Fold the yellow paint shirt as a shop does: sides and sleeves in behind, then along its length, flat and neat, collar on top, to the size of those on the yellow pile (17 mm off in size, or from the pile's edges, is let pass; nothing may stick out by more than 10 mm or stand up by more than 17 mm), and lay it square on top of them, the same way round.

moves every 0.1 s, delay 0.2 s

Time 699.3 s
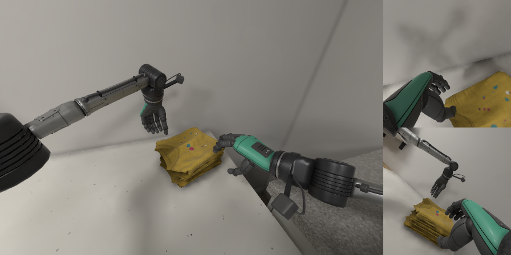C532 R523576325461581545450441563054t515512624i521582625m504581625r487582622l472584609e625544241 L471578370524595480559470425041t515481624i521426625m504425625r487424621l473423609e425538291 E498522

Lt500502501i500498501
Lt500501500
L500499500
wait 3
L501501500i500501500m500501500r500501500
L500503500499500499500
L500505500498500499500
L500506500498500499500
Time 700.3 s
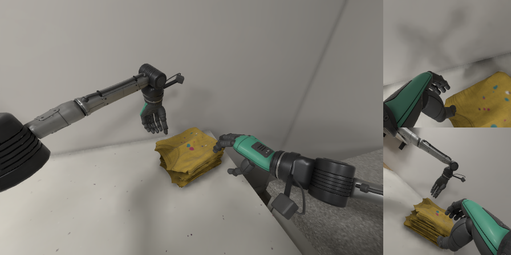C532 R523576325461581545450441563054t515512624i521582625m504581625r487582622l472584609e625544241 L471578371525595480559469425040t515481624i521426626m504426625r487425621l473423609e425538291 E498522

L500506500499500499500
L500506500499500499500r500501500
L499506500499500499500t500499500l500501500
L500506500498500499500
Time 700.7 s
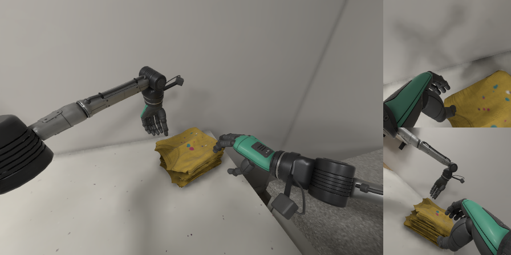C532 R523576325461581545450441563054t515512624i521582625m504581625r487582622l472584609e625544241 L471581371526594478558467426040t515481624i521426626m504426625r487425621l473423609e426539291 E498522

L500506501498500499500
L500505500498500499500
L499505500499500498500
L500505499499500498500
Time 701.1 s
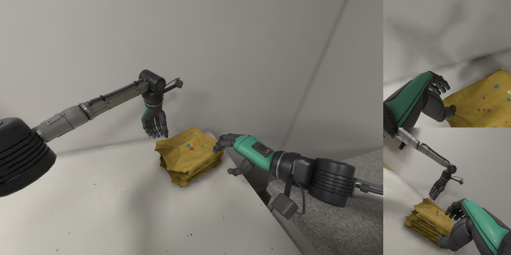C532 R523576325461581545450441563054t515512624i521582625m504581625r487582622l472584609e625544241 L471583371527593476557464427039t515480624i521426626m504426625r487426621l473423609e427540291 E498522

L500506499498500498500
L501506499498500498500
L501506498498500499500
L502504497e499499500
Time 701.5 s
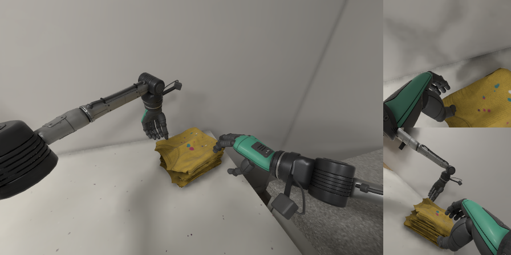C532 R523576325461581545450441563054t515512624i521582625m504581625r487582622l472584609e625544241 L471586370530591473556460428039t515480624i521426626m504426625r487426621l473423609e427542291 E498522

L503503496e497498499
L504501495502500501500
L504501494504499503500
L504501494505500504500
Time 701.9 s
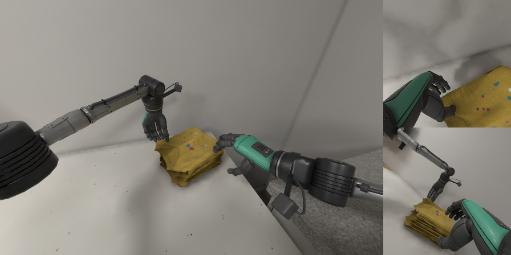C532 R523576325461581545450441563054t515512624i521582625m504581625r487582622l472584609e625544241 L472587369530591472556460428039t515480624i521426626m504426625r487426621l473423609e426541291 E498522

L504501494506500505500
L504501494508500506500
L505501494509500507500
L505501494509500508500
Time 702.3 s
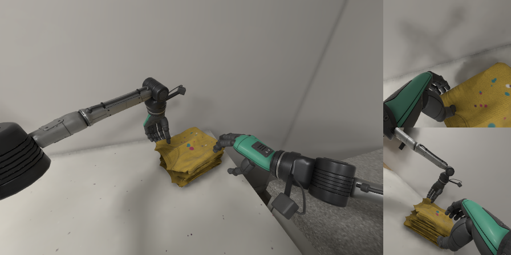C532 R523576325461581545450441563054t515512624i521582625m504581625r487582622l472584609e625544241 L473588367524595480559469425039t515480624i521426626m504426625r487426621l473423609e423541290 E498522

L505502494509500508500
L504501494508500506500
L504501494506500505500
L503500495505500504500
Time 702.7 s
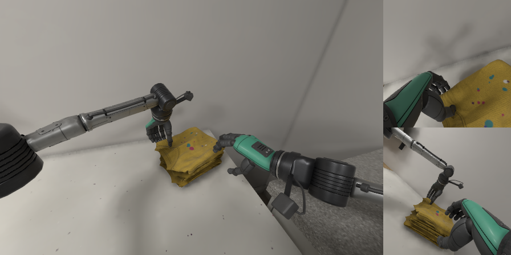C532 R523576325461581545450441563054t515512624i521582625m504581625r487582622l472584609e625544241 L475589365514599493561486422039t515480624i521426626m504426625r487426621l473423609e421541289 E498522

L504501496
L503500496502500501500t499501501
L503500496501500501500
L502500497501500501500t499502501
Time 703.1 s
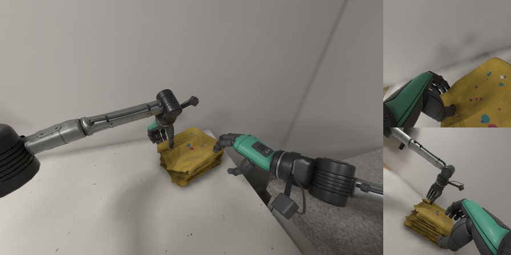C532 R523576325461581545450441563054t515512624i521582625m504581625r487582622l472584609e625544241 L476589364510600499562493422038t515479624i521426626m504426625r487426621l473423609e420541289 E498522

L502500497501500501500
Lt500503500
hold
hold
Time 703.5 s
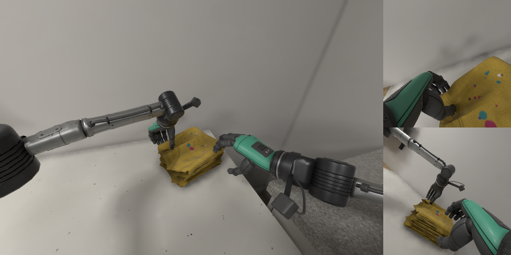C532 R523576325461581545450441563054t515512624i521582625m504581625r487582622l472584609e625544241 L477589363508600501562495422038t515479625i521426626m504426625r487426621l473423609e420541289 E498522

hold
L499499502496501497500t500503500
L498498503492501493500
L496497505489500491500
L494496506489500491500
